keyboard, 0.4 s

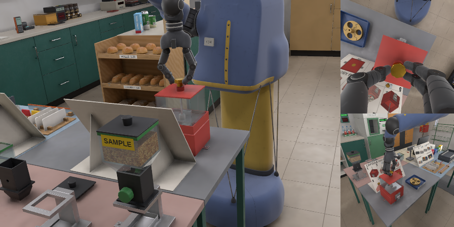R -2 379 1321, 0 100 0, 99 0 -17, 28, tips 0 -26 175, 15 25 177, -15 25 177. Base. Camera 654, -3 36 93, 100 9 0

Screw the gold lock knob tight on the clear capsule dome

> d1 w1 e42 x15
